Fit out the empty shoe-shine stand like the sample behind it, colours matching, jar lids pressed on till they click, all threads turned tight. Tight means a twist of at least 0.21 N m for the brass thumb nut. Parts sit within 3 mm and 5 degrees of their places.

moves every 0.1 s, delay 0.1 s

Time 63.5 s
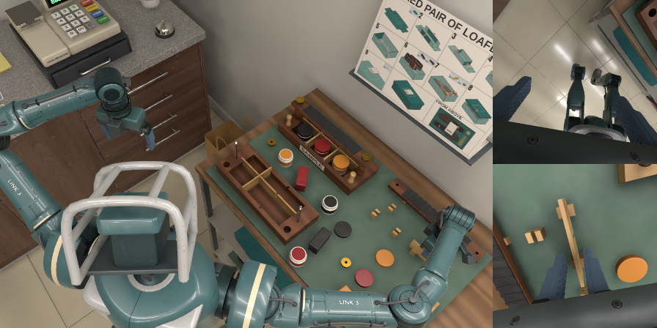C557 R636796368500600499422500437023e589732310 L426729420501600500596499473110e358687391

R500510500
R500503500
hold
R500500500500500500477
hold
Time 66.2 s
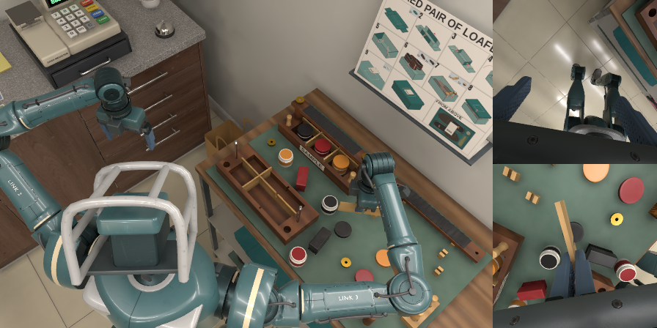C557 R577766392499600499493499400004e588723319 L426729420501600500596499473110e358687391

R456485519500483501500
R456487519500483501500e493485530
R456493519500482501500e492486529
R456501518500482501500e491490530
R456512518500483501500
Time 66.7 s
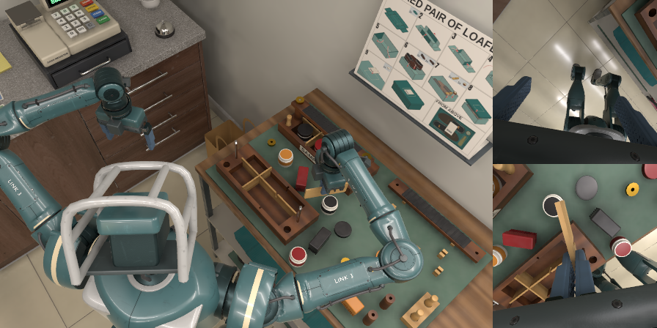C557 R554761401499600498523498403004e585718332 L426729420501600500596499473110e358687391

R458521518500483501500
R459526517501484501500
R460528516501484501500
R462530516500484501500
R465531515500486501500e484508530
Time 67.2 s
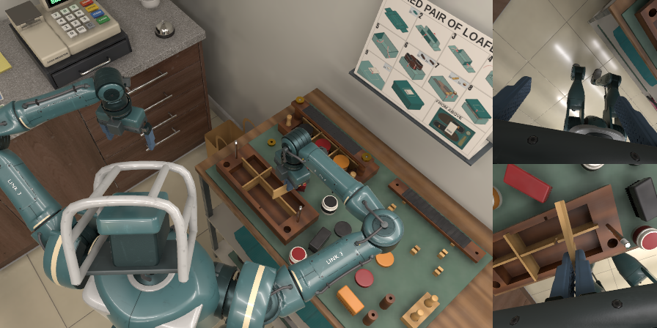C557 R531774410498600497553499415004e579718350 L426729420501600500596499473110e358687391

R477532510501491501500e489509520
R490529504501496500500e495510510
R497518501
hold
R500500500
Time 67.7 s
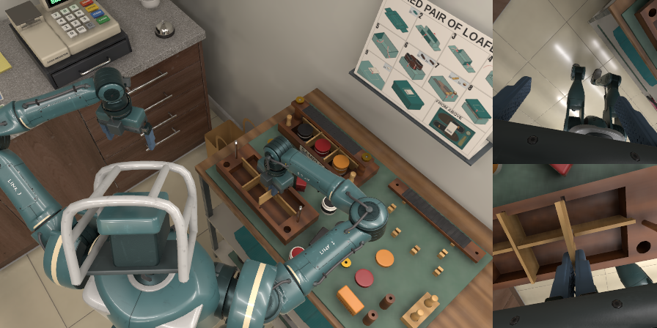C557 R522787413498600497562499422004e574723359 L426729420501600500596499473110e358687391

hold
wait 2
R501504501500499501500
R502509502500500501500
R502510501500502501500
R500507499499503501500
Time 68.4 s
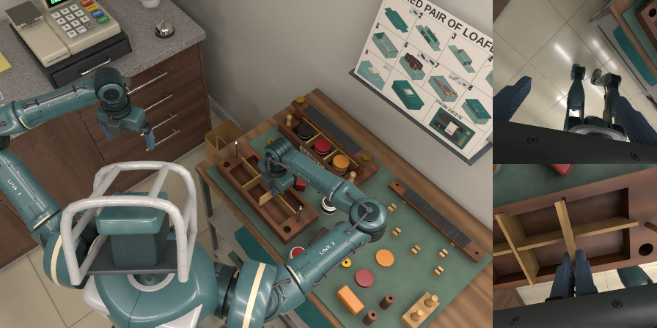C557 R523790414497600498562500422004e574725359 L426729420501600500596499473110e358687391

R500505499
R500504500499501501500
R500503500500498501500
R499503500500495500500
R499503501499493501500
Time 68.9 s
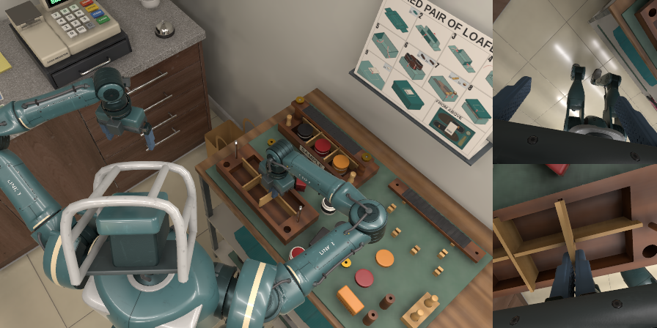C557 R523792413496600497562500421004e574726359 L426729420501600500596499473110e358687391

R499503501499493501500
R500503501501497500500
R500503501502500499500
R500502502502502499500
R500501502502503499500
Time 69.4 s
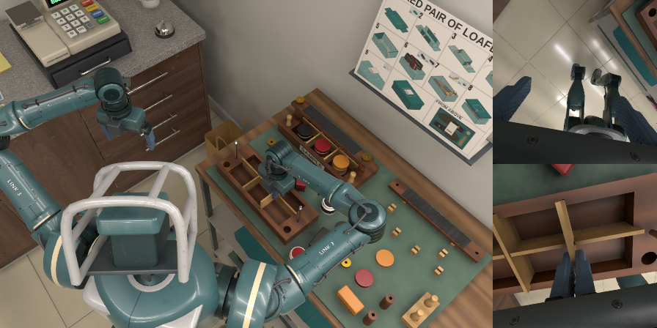C557 R523793413497600497565499424004e574726360 L426729420501600500596499473110e358687391

R500501503502504499500
R499502503501504499500
R499502502501504499500
R498502502
R498502501502501499500
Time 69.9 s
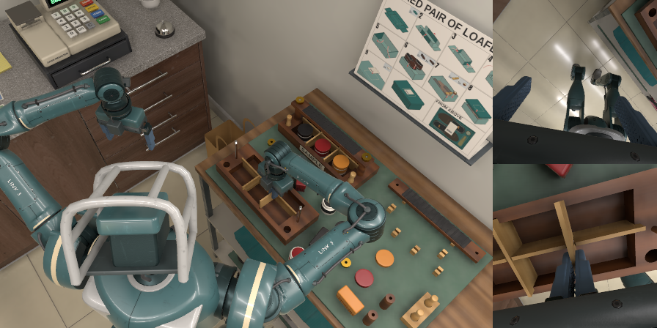C557 R523793414498600498561499421004e574726360 L426729420501600500596499473110e358687391

R499503500502499499500
hold
R499500500501500500500
hold
hold
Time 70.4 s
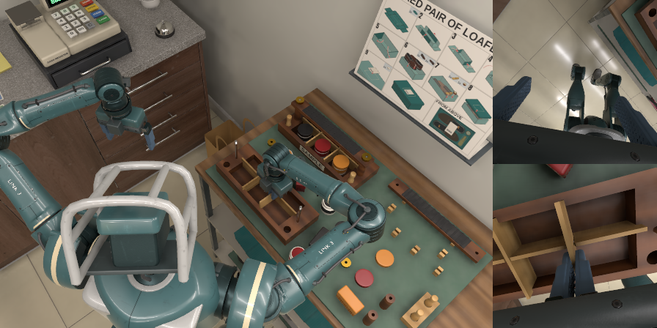C557 R523794414500600500562500421004e574726360 L426729420501600500596499473110e358687391

R500506501
R500511501
R500513500501500500500
R500512500
R500509500
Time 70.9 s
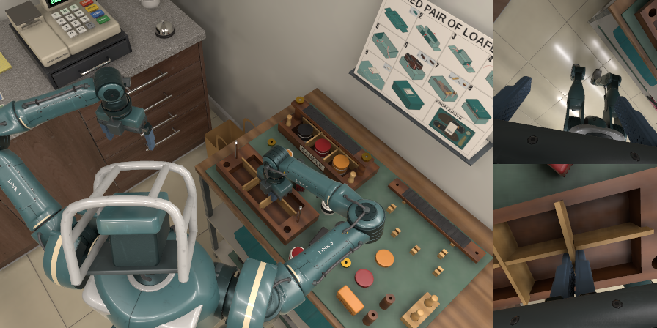C557 R523798414500600500562500422004e574728360 L426729420501600500596499473110e358687391

R500507501
hold
R500504501500500500500
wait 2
R500500501
hold
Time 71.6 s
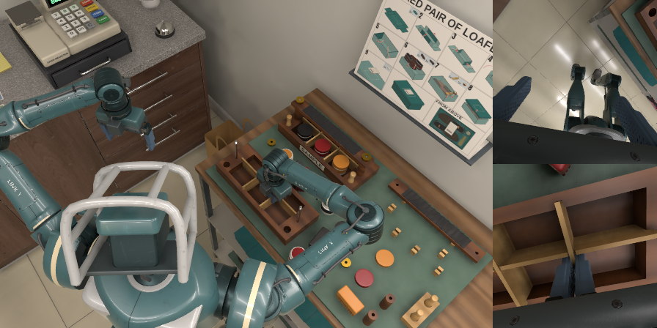C557 R523800414500600500562500422004e574729361 L426729420501600500596499473110e358687391

hold
hold
R500500500
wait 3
R500500500500500500514
hold
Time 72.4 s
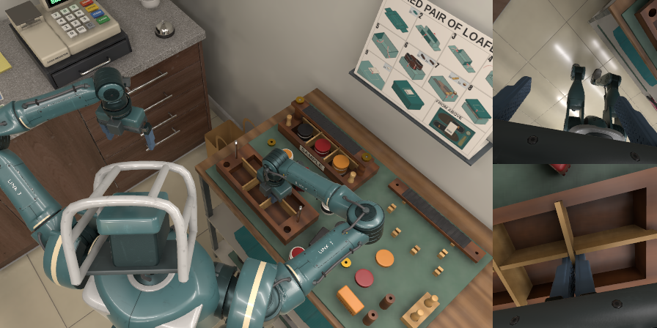C557 R523800414500600500562500422005e574729360 L426729420501600500596499473110e358687391

hold
hold
R500497500
R500484500
R502470499500500500534
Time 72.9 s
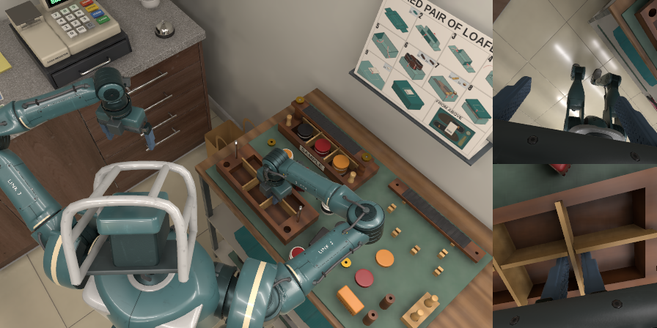C557 R523797414500600500562500422018e574728360 L426729420501600500596499473110e358687391

R506458495500499500500
R510452490
R516453484500498500500
R522458479499497500500
R528465474499496500500
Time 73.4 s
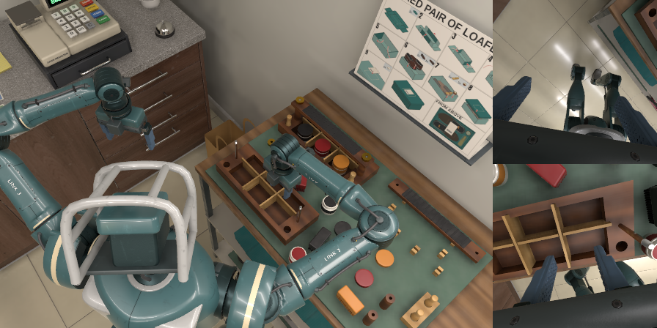C557 R529775408500600501564501423052e578720353 L426729420501600500596499473110e358687391

R533474470500495500500e515495461
R536485467500495500500e516502455
R537497465499495500500e515509452
R536512467499495500500
R532525471499496500500
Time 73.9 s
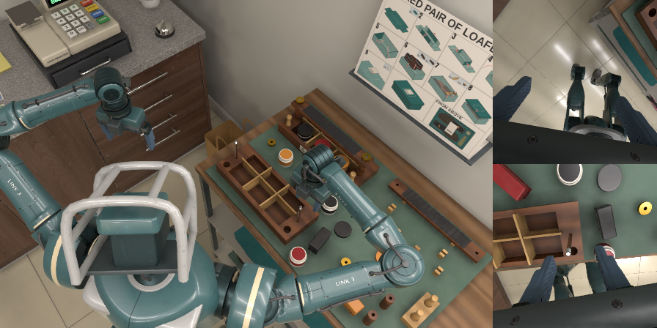C557 R548766391500600501571501430052e586720330 L426729420501600500596499473110e358687391

R524539478499497500500
R516545485500498499500
R511541490500499499500
R508532494500499500500
R504518497
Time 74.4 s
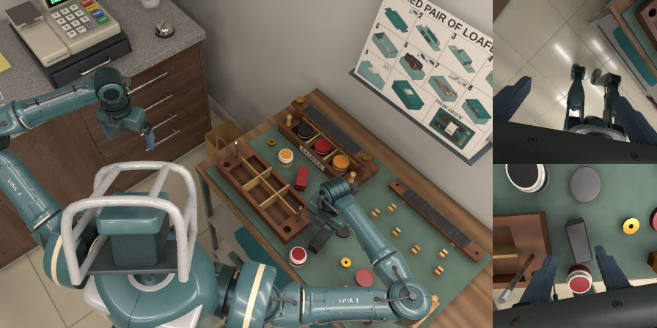C557 R558787382500600500574500433052e589730313 L426729420501600500596499473110e358687391

hold
hold
hold
hold
R499510498
R499521497500499499500
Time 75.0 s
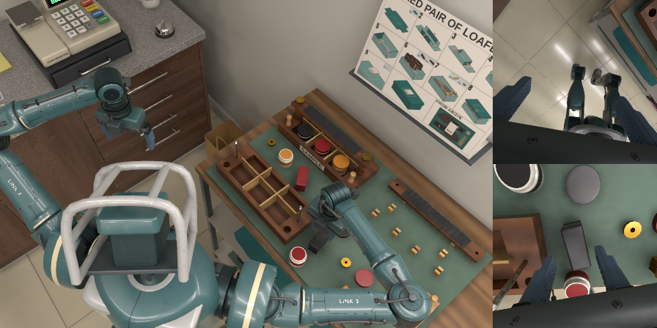C557 R558791381500600500574501433052e589731312 L426729420501600500596499473110e358687391

R499524497
R499519499
R500511500
hold
hold
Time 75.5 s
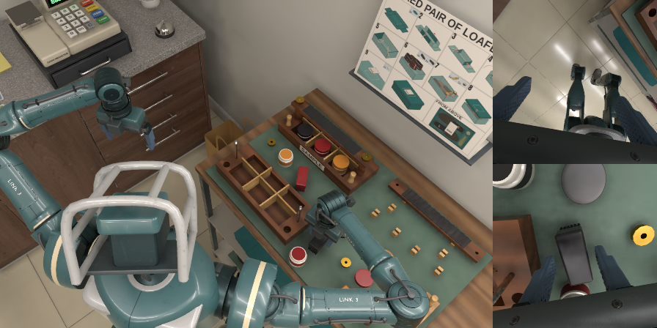C557 R558799380500600500575500434052e589733313 L426729420501600500596499473110e358687391

R500500500500500500460
R500500500500500500460
R500500500500500500460
R500500500500500500461
hold
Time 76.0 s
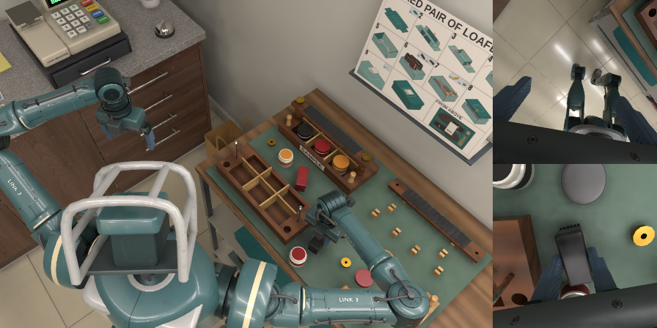C557 R558799380500600500575500434033e589733313 L426729420501600500596499473110e358687391

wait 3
R499484501500501500500
R497467504500502500500
R494456507500505500500e499486507
R492451510499508501500e499483514
R492449512500509501500
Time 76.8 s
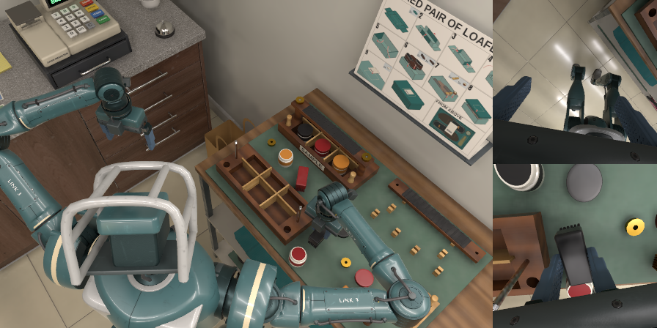C557 R557787382500600501572500431033e589730314 L426729420501600500596499473110e358687391

R490451514500510500500
R487453517500513500500
R485457520500515500500
R484469522500517500500
R484482523500518500500
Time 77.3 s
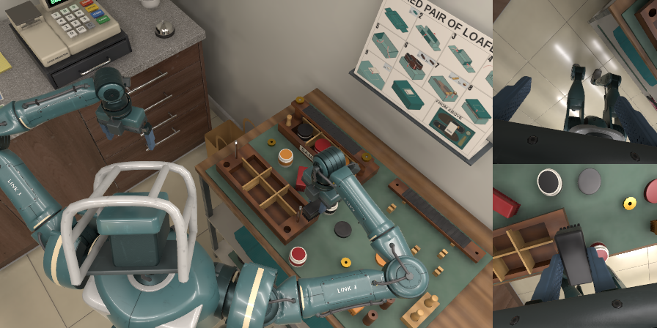C557 R550759392500600500552500415033e586718329 L426729420501600500596499473110e358687391

R483494524500518500500
R483501524501518500500
R483506523501518500500e490491523
R483507523501518500500
R484508524501518500500
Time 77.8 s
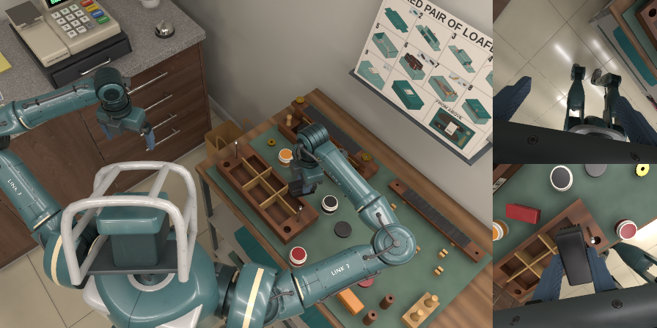C557 R541758403500600500523500403033e582714341 L426729420501600500596499473110e358687391

R484510524500518500500
R483511524500518501500
R483510523501518500500
R484510523501518500500
R484511524501518500500
